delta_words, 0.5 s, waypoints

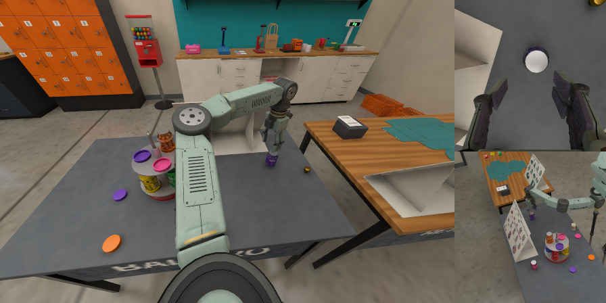R 200 447 544, 0 100 0, 49 0 -87, 68. Base. Camera 1354, 0 68 74, 100 0 0

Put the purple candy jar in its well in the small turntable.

R right 26 down 26 away 3 tipaway 0 B500500500
